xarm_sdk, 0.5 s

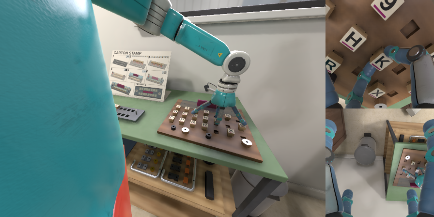R 450 -108 410, -1 0 -100, 0 100 0, 126, tips 0 -73 123, 72 0 123, 0 72 123, -72 0 123. L 491 279 33, 0 0 -100, 79 61 0, 19, tips 0 17 123, 96 0 109, 0 -15 123, -92 0 112. Base. Head 60 30. Camera 122 78 293, 43 75 -50, 87 -50 0
right.set_servo_cartesian([450.2, -107.7, 409.7, 179.9, -0.3, 180.0])
right.set_gripper_position(850)
right.move_thumb(0.0, -72.6, 123.2)
right.move_index(72.4, 0.0, 123.3)
right.move_middle(0.0, 72.4, 123.3)
right.move_ring(-72.4, 0.0, 123.3)
left.set_servo_cartesian([491.5, 278.6, 33.2, 180.0, 0.0, 127.9])
left.set_gripper_position(127)
left.move_thumb(0.0, 17.1, 122.7)
left.move_index(95.6, 0.0, 108.8)
left.move_middle(0.0, -15.2, 122.7)
left.move_ring(-92.3, 0.0, 112.0)
base.move(0.0, 0.0, 0.0)
head.move(59.9, 30.0)

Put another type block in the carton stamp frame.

right.set_servo_cartesian([450.4, -107.7, 409.7, 179.9, -0.3, 180.0])
left.set_servo_cartesian([483.3, 286.9, 68.3, 179.9, 0.0, 127.9])
left.set_gripper_position(21)
left.move_thumb(0.0, 0.4, 113.9)
left.move_index(86.2, 0.0, 116.3)
left.move_middle(0.0, 8.2, 108.3)
left.move_ring(-84.7, 0.0, 117.1)
base.move(-0.4, 0.0, 0.0)
